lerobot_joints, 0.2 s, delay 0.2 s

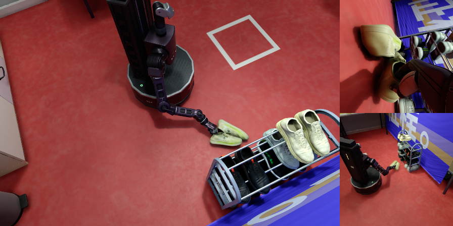R joints 12 31 -34 72 -42 -37 53, 526 -321 64, 34 -56 -75, 94 18 29, 1, tips 13 30 103, 18 45 104, 5 42 104, -9 36 47, -18 35 43. Torso joints 49. Base. Camera 538 -954 1743, -20 38 -90, 94 34 -7
{"j1.pos": 11.6, "j2.pos": 31.1, "j3.pos": -33.9, "j4.pos": 71.8, "j5.pos": -41.7, "j6.pos": -37.0, "j7.pos": 52.8, "grip.pos": 1, "thumb_x.pos": 12.7, "thumb_y.pos": 30.1, "thumb_z.pos": 102.7, "index_x.pos": 17.7, "index_y.pos": 45.2, "index_z.pos": 104.0, "middle_x.pos": 5.3, "middle_y.pos": 41.7, "middle_z.pos": 103.9, "ring_x.pos": -8.9, "ring_y.pos": 35.7, "ring_z.pos": 46.8, "little_x.pos": -18.5, "little_y.pos": 34.9, "little_z.pos": 42.6, "t1.pos": 48.8, "forward.pos": 0.0, "left.pos": 0.0, "turn_left.pos": 0.0}

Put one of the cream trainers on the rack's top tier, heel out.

{"j1.pos": 11.1, "j2.pos": 40.2, "j3.pos": -33.1, "j4.pos": 75.5, "j5.pos": -21.7, "j6.pos": -25.5, "j7.pos": 54.6, "grip.pos": 0, "thumb_x.pos": 12.5, "thumb_y.pos": 59.1, "thumb_z.pos": 86.8, "index_x.pos": 16.5, "index_y.pos": 30.8, "index_z.pos": 96.9, "middle_x.pos": 3.4, "middle_y.pos": 26.2, "middle_z.pos": 93.5, "ring_x.pos": -9.1, "ring_y.pos": 35.9, "ring_z.pos": 46.4, "little_x.pos": -18.2, "little_y.pos": 34.9, "little_z.pos": 42.6, "t1.pos": 48.9, "forward.pos": 0.1, "left.pos": 0.1, "turn_left.pos": 0.0}
